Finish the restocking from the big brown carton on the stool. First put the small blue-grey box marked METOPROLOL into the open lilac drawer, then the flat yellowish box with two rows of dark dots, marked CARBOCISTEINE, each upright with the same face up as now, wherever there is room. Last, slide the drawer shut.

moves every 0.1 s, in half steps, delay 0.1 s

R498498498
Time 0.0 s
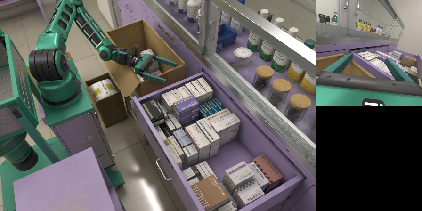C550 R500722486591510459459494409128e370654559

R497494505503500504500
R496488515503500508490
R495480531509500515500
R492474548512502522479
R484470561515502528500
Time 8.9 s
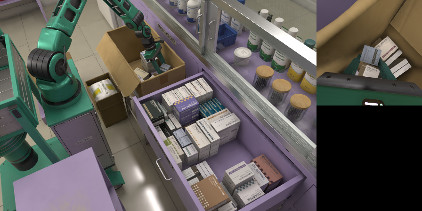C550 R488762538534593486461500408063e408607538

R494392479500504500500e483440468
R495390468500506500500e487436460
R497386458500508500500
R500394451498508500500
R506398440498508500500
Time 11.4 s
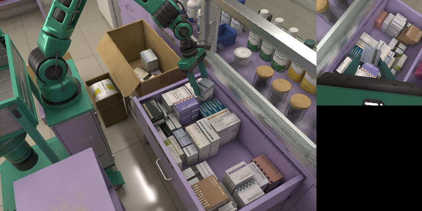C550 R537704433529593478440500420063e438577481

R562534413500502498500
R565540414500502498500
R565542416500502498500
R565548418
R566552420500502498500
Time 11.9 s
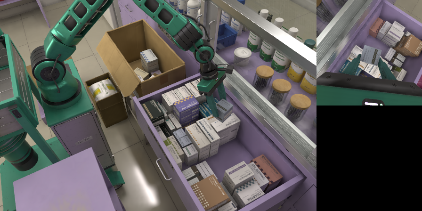C550 R554715410528593477438500421063e459592469

R563554427
R561558429
R558560432
R549558443
R536548460500502498500
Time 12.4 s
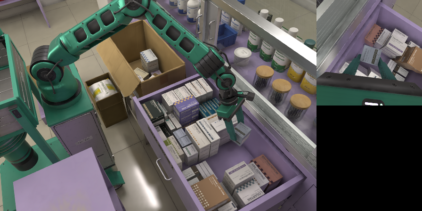C550 R569729394528593477438500422063e472607456

R522536476
R511516490
hold
R498496500
hold
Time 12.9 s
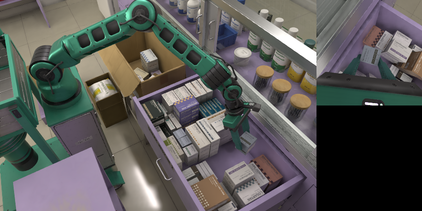C550 R573736389529593477437500422063e477617449

hold
hold
R500510502
R505526503
R507548505
R507558505
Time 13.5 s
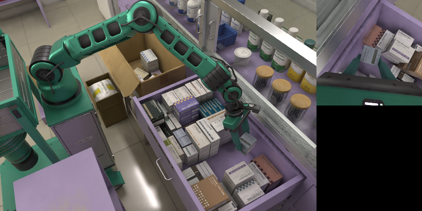C550 R574741390529593477437500422063e478621449

R505566505
R503568504
R502568502
R500568502
R498564500
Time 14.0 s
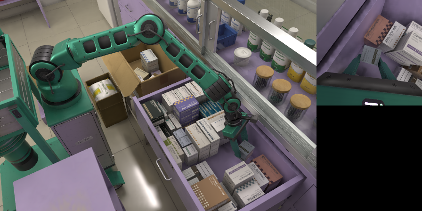C550 R576760391528593477437500422063e482633448

R498554500
R498538498
R498524500
R498518500
R498518500
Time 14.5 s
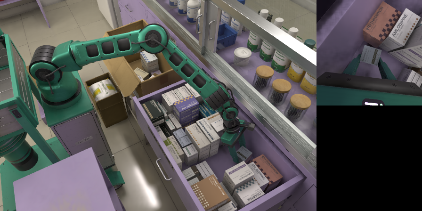C550 R576770391529593477437500422063e484641448

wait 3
R498500498
R498504498
hold
hold
R498504500500500500513
hold
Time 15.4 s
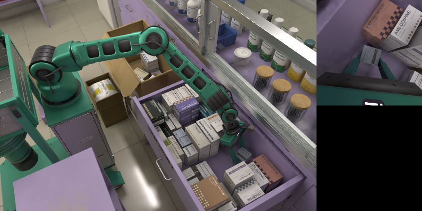C550 R576772391529593476437500422063e484642448

hold
hold
hold
hold
R496480499
R498462498
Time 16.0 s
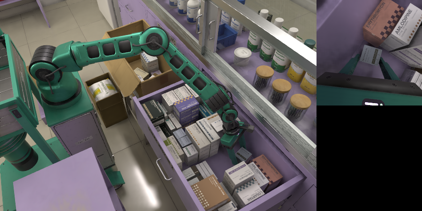C550 R576773391529593476437500422076e484643448

R498436500
R494422503
R479406510502500502500
R461402519503500504500
R442404530503500504500
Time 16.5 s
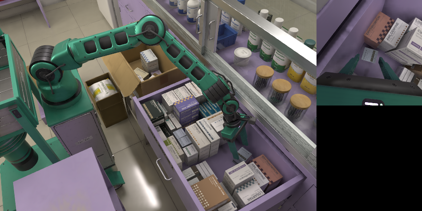C550 R573754392529593477437500422076e480625452

R432410542505500505504
R428422544505500507500
R425426549505500507508
R420428558505500507500
R419432562505502507504
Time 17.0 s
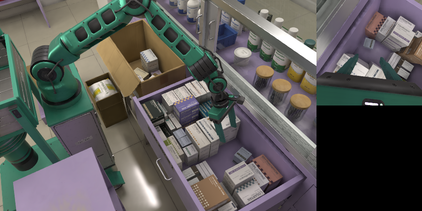C550 R556733404525595481437501422084e467602463

R420438566505502507500
R422444570505500507500
R421446576508500509500
R422454580508500509500
R425462584506500509500
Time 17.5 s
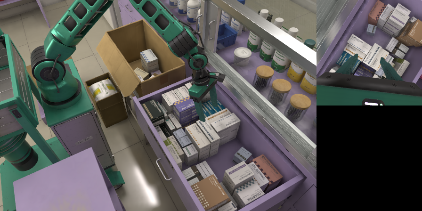C550 R536718422520597486437502423088e450583473

R426468591506500509500
R428476593508500509500
R431482595508500509500
R435488596508500509500
R434492604507502507500
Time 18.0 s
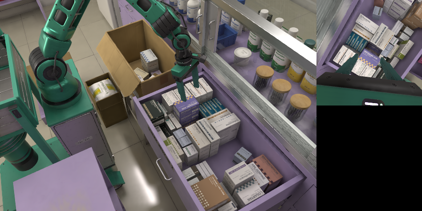C550 R518712446513599492437502423088e434572479

R438498602507502507500
R438502602507500507500e484504537
R441506599506500509500
R440508603505500507500
R442512603507500507500
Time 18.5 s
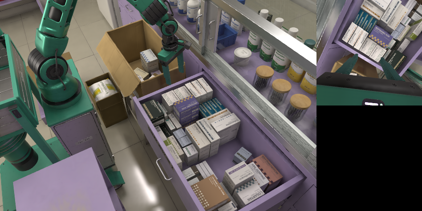C550 R503712470507600497436502423088e425569484

R442516603507500507500
R446520600507500507500
R444522603507500505500
R444524601507500505500
R442526601505500507500
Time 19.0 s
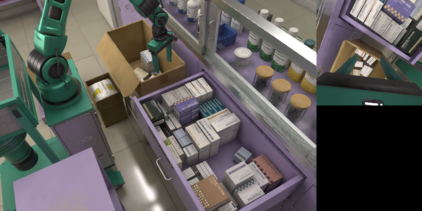C550 R488718500501600503436503423088e418568491

R443528599505500507500
R445530596505500505500e511538555
R443534595507500503500e510540559
R442536593505500503500
R439538593505500503500
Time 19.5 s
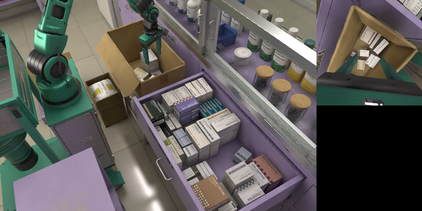C550 R473727525496600507435503424088e415573502

R439540593505500503500
R439542585505500503500
R439546583505500503500
R435550586
R437552582502500502500
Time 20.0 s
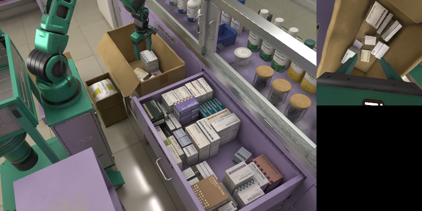C550 R458738549493599510435503424088e413581514

R436558580502500502500
R441560571504500501500
R443566562
R454568550e506576562
R469558532e511570551
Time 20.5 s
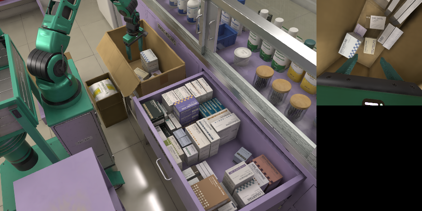C550 R444753567492599511435503424088e411591525

R483542517e516556536
R497520505e519540519
R498506500
hold
hold
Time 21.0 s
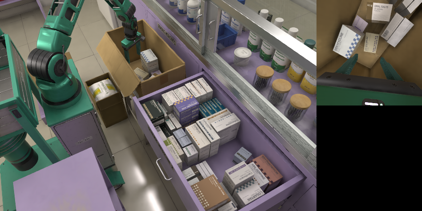C550 R439763571492599512435504424088e411599532

R500514500
R500534500
R502556500
R502570500
R500578500500502500500
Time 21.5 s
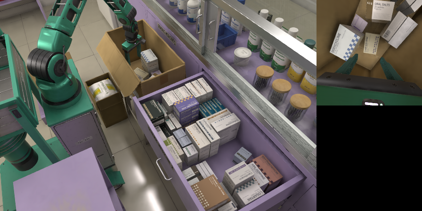C550 R440772571492599511435504424088e414608536

R498578500
R498576498
R500568498
R500554500
R498542498
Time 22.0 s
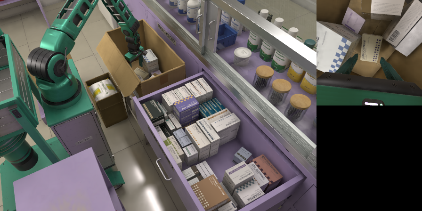C550 R440792571492599511435503424088e418624542

R498534500
R500528500
R500516498
hold
hold
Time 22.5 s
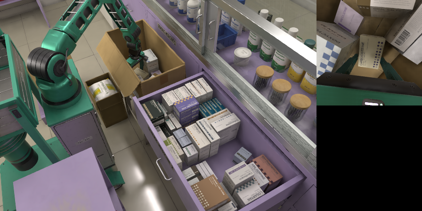C550 R440799571492599512435503424088e420630544

R498498500500500500497
hold
hold
hold
R500498500500500500497
hold
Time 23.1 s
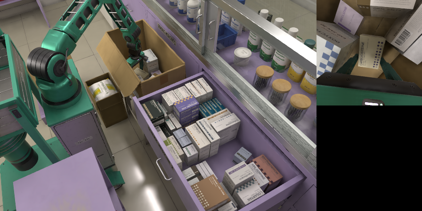C550 R440799571492599512435503424082e420630544

R500498498500500500497
hold
R500498498500500500497
R498498500
R498498500500500500497
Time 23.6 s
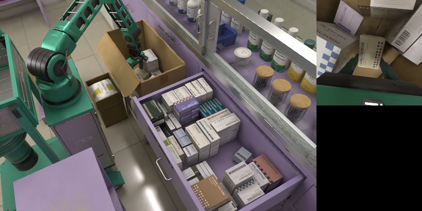C550 R440799571492599511435503424076e420630544

hold
R500498500502500500497
hold
R500494498
R498482498500500500497
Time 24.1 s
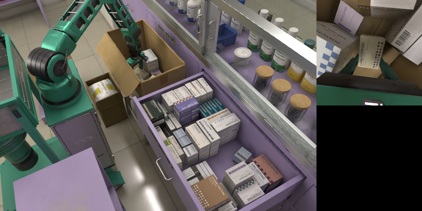C550 R440799571491599512435504424074e420630543

R498466500
R498444500
R498424498
R500404500e487440480
R500396498
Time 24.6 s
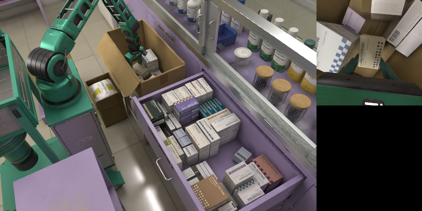C550 R440783571492599512435504424073e417616539

R498398500
R498406500
R498428498
R500450498
R500476498
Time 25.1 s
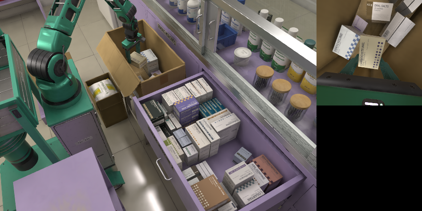C550 R440763571492599512435504424073e411599532

hold
hold
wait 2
R503486491
R511470480
R526452459500502498500
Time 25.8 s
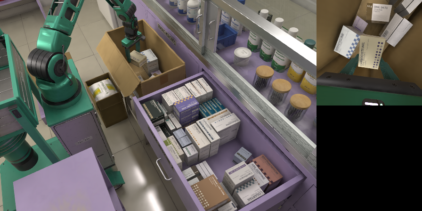C550 R440761571491599512435503424073e411598531

R535442441500504500500
R541436428500506500500
R548432421500506500500
R547430419498504500500
R551430416498506500500
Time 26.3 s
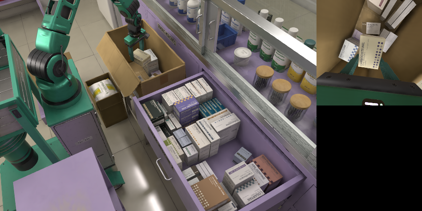C550 R451745553492599513432504427073e414582515

R549432417500506500500
R551434415500506500500
R549436417500504500500e521482458
R553436416498506500500
R553440414498506500500
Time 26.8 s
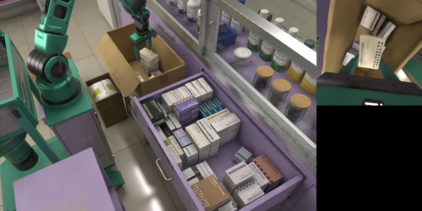C550 R464728532493599513428504430073e415571499

R554442412500506500500
R554444410500506500500
R554446410500506500500
R554450410500506500500
R556454410498506500500
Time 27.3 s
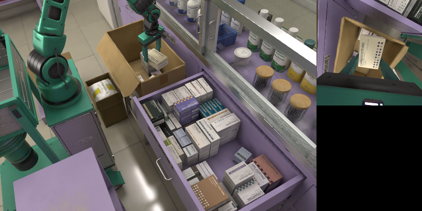C550 R477715511493599514425504434073e416565487

R558458407498508500500
R559462403500508500500
R559468403500506498500e554522485
R559476405500506500500
R561482403500508500500
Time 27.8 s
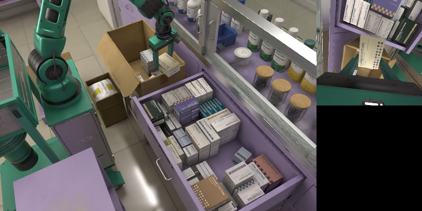C550 R494705485494599514421504439073e424565475

R560486401500508500500
R560492401498508498500
R561496403500506498500
R560500401500506500500
R560504399500506500500
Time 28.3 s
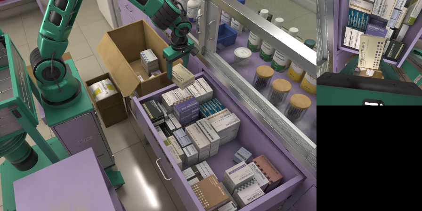C550 R511702459495599514417504444073e438571465

R559508403500506498500
R560510399500506498500
R560512401500506500500
R559514401500506500500
R557516401500506498500
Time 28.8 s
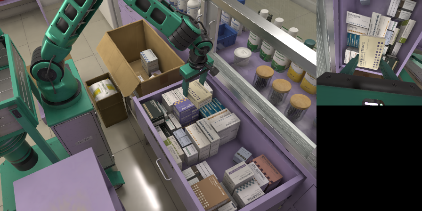C550 R526705433495599514414503449073e453582450

R557518401500506498500
R557522401
R559526401500504498500
R557532403500506498500
R552538410
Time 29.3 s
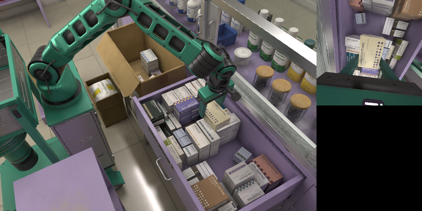C550 R542712408496599514412503453073e465598428

R545550419500504500500
R537558433
R523554458500502498500
R509542480
R501522496
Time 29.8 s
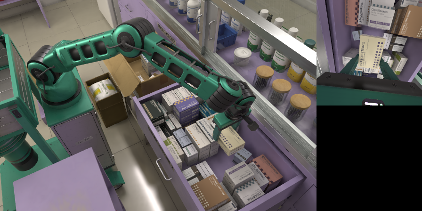C550 R552725391496599515411503455073e471616413

hold
hold
hold
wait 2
R496498501
hold
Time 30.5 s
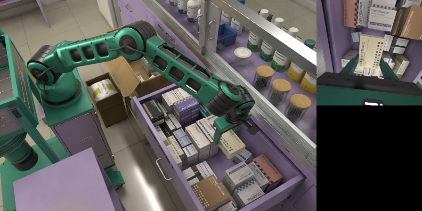C550 R552727391497599514411503455073e471616413

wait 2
R496514499
R496534499
R498556498
R498566500
R498572500
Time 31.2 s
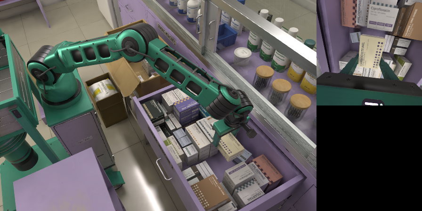C550 R552735390496599514411503455073e474622413

R498574500
R498574498
R498574498
R498574500
R498574500
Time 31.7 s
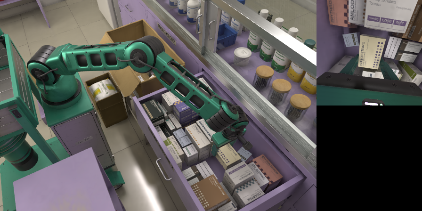C550 R552755390496599514411503455073e478634413

R498570500
R496562499
R496548501
R498530500
R498520500
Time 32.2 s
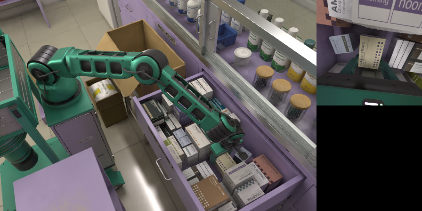C550 R552772390496599514411503455073e480645412

R496520499
hold
hold
R498504498500500500513
hold
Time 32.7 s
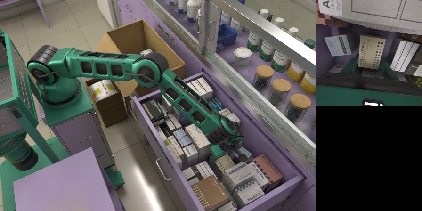C550 R552774390496599514411503455073e480647412

hold
hold
hold
hold
hold
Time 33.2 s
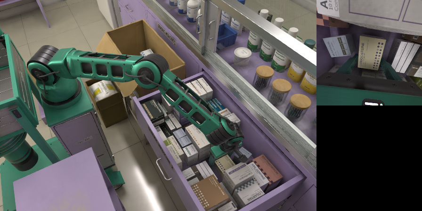C550 R552775390496599514411503455086e480648412

hold
R496482501
R496464501
R498442500
R496426501
R492408501499502496500
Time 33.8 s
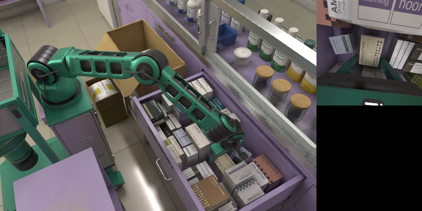C550 R552767390496599514411503455086e479640413

R488392502499502494500
R480388501497504492500
R472394501494506489478
R462398500493508485500
R453400496493510483460
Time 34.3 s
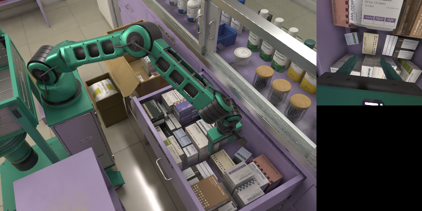C550 R548740391505599511409509459086e472611426

R442408491491512481460
R431418489490512479468
R418430485490512479500
R411442476490512479479
R404460473491512481500
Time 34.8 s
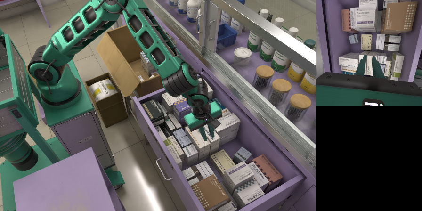C550 R533720388523597503409522466021e460589439

R399474468491510481500
R399490466491510483500
R397500465491510485500
R398514462494508487500e495496495
R401522464494508487500
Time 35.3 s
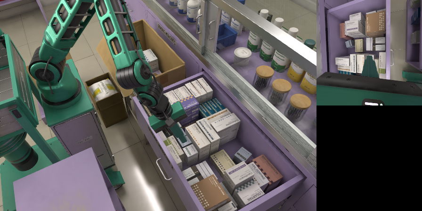C550 R505715380540591491411536473000e444574441

R403536464493510485500
R412548470493510483500
R429568477493510481500
R447584487490510479500
R473592498491510481500
